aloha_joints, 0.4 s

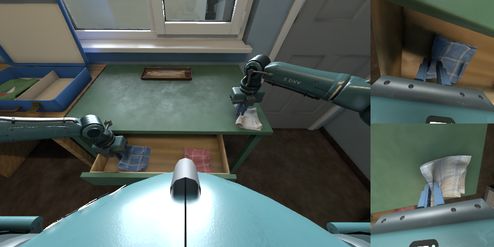R joints 83 42 -90 85 -97 86 -138, 522 -243 790, 0 -5 -100, 2 -100 5, 9. L joints 89 61 -125 111 80 -52 53, 372 278 668, 0 -11 -99, 2 -99 11, 22. Torso joints 283. Base. Head 0 50. Camera 107 0 1206, 65 0 -76, 0 -100 0
[1.550, 1.072, -2.183, 1.942, 1.388, -0.902, 0.922, 0.20, 1.451, 0.738, -1.579, 1.491, -1.693, 1.509, -2.406, 0.08, 0.283, 0.000, 0.000, 0.000, 0.001, 0.869]

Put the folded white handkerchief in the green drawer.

[1.655, 1.145, -2.153, 2.024, 1.406, -1.062, 0.918, 0.20, 1.488, 0.768, -1.550, 1.508, -1.653, 1.550, -2.425, 0.01, 0.283, 0.000, 0.000, 0.000, 0.002, 0.869]
